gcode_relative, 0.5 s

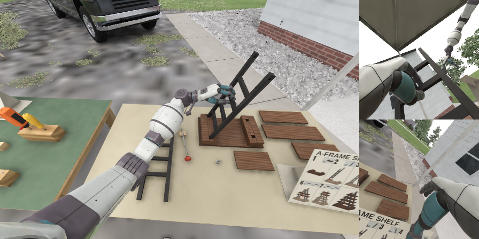R 441 -765 1104, 10 -15 -98, 95 -28 14, 119, tips 21 -14 152, 30 130 154, 6 130 154. L 707 -226 1018, -1 -94 -33, 6 33 -94, 12, tips 21 -40 153, 30 -73 154, 6 -72 154. Base. Head 4 50. Camera 174 5 1473, 64 4 -77, 6 -100 0

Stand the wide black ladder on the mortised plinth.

T2 G91 G1 X0.2 Y5.3 Z-14.9 A0.0 B0.0 C0.0 S0.0
